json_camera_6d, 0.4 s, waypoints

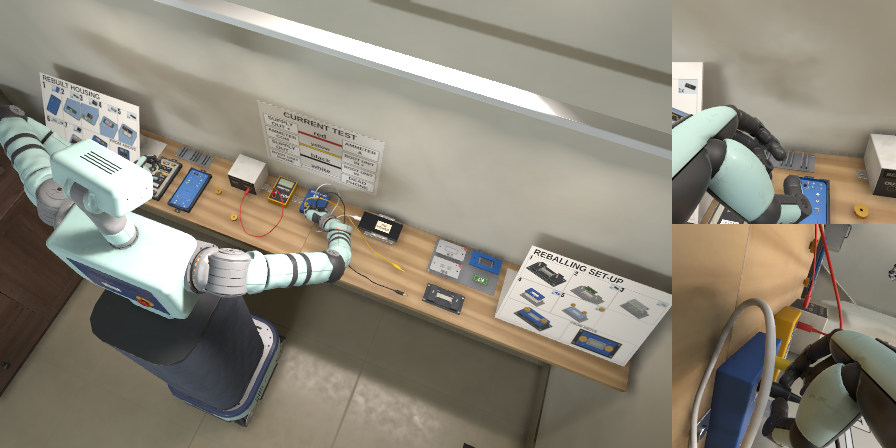R -71 -63 1791, 8 -51 86, -99 -17 0, 4, tips 12 27 90, 15 50 92, 6 38 53. L -576 -177 1640, 64 23 73, 17 89 -42, 9, tips 14 -24 90, 15 -55 92, 5 -36 62. Base. Camera 1592, 1 -47 -88
{"right": {"position": [-0.071, -0.063, 1.791], "rotation": [-0.144, 0.845, 0.515, -0.986, -0.166, -0.004], "gripper": 0.004, "thumb": [0.012, 0.027, 0.090], "index": [0.015, 0.050, 0.092], "middle": [0.006, 0.038, 0.053]}, "left": {"position": [-0.576, -0.177, 1.640], "rotation": [0.749, -0.395, -0.532, 0.168, 0.890, -0.424], "gripper": 0.009, "thumb": [0.014, -0.024, 0.090], "index": [0.015, -0.055, 0.092], "middle": [0.005, -0.036, 0.062]}, "base": [0.000, 0.000, 0.000]}

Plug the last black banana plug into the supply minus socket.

{"right": {"position": [-0.072, -0.053, 1.774], "rotation": [-0.178, 0.859, 0.480, -0.977, -0.214, 0.022], "gripper": 0.015, "thumb": [0.014, 0.021, 0.090], "index": [0.014, 0.060, 0.091], "middle": [0.006, 0.036, 0.060]}, "left": {"position": [-0.500, -0.136, 1.663], "rotation": [0.771, -0.412, -0.486, 0.191, 0.877, -0.441], "gripper": 0.011, "thumb": [0.014, -0.022, 0.090], "index": [0.014, -0.056, 0.092], "middle": [0.005, -0.036, 0.063]}, "base": [0.000, 0.000, 0.000]}
